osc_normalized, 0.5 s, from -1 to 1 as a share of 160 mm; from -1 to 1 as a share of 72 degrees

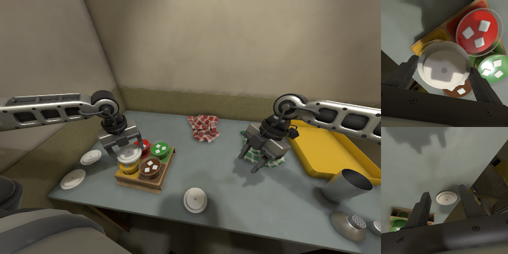R 422 -45 157, -23 20 -95, -66 -75 0, 48. L 316 371 132, 0 0 -100, 82 -58 0, 87. Base. Camera 117 33 531, 69 29 -66, 39 -92 0

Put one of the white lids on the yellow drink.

[0.000, 0.000, 0.000, 0.000, 0.000, 0.000, 0.12, -0.036, 0.091, 0.002, 0.002, -0.001, 0.013, -0.48, 0.000, 0.000, 0.000]
